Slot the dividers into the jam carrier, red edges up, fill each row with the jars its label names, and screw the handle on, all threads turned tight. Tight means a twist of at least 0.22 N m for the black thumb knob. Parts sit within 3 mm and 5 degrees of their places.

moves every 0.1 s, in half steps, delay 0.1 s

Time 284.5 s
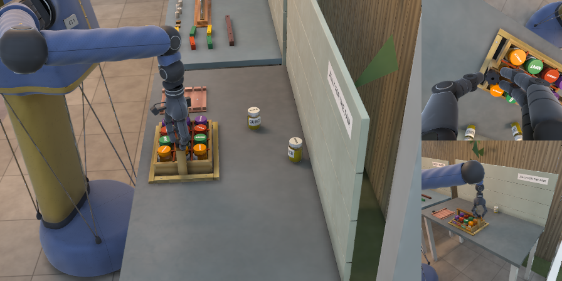C535 R461756612499600499452500588032t500472677i515527678m485527678e376638555

R498498504500406500500e501492503
R500498504500406500500
R499498506500404500500e503488504
R499498506500404500500
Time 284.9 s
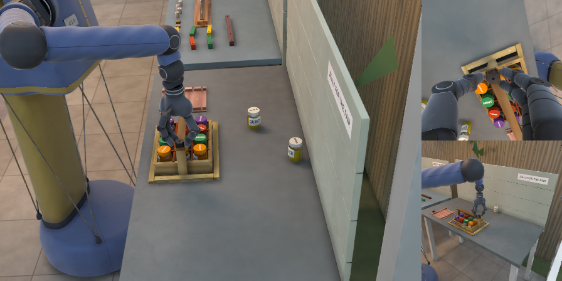C535 R461755612500600499406500535032t500472677i515527678m485527678e376636556

R500498504500406500500
R498500504500406500500e499492502
R497498505501406498500
R497498505501406498500e498486504
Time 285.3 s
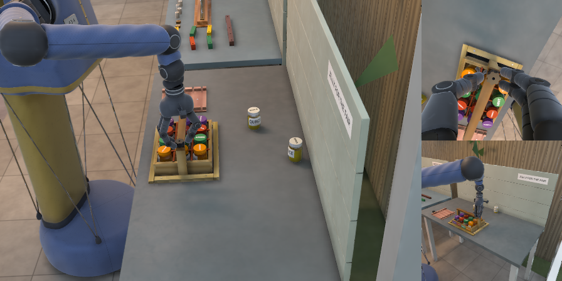C535 R461755613500600500407499464032t500472677i515527678m485527678e376634557

R496498503500406500500t500501500i500499500
R496498505498406499500t500505500i500495500m500496500
R496498505500406500500e500488504
R496498503500424500500t500505500i500495500m500496500
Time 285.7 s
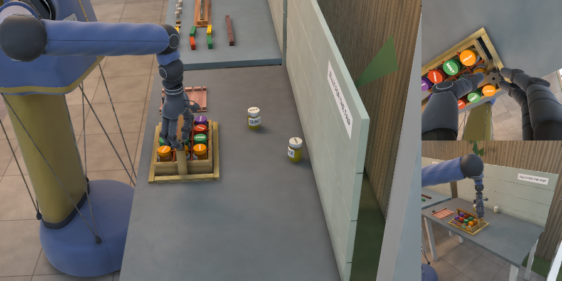C535 R461755613500600500454500411029t500474677i515525678m485526678e376631557

R499498502500460500500t500505500i500500499m500496500
Rt500505500i500500499m500501500
Rt500502499i500497499m500499500
Rt500505498i500493499m500496499
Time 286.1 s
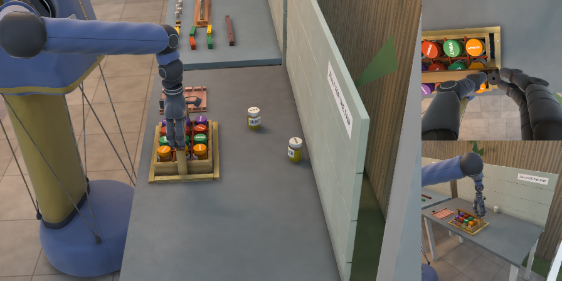C535 R460755613500600500488500401023t500478677i515525678m485523678e376629558

R499498502500520500500t500508497i500490498m500492498
R501498503500556500500t500509497
R501498503500584500500e499510497
R502498501498594499500m500493498
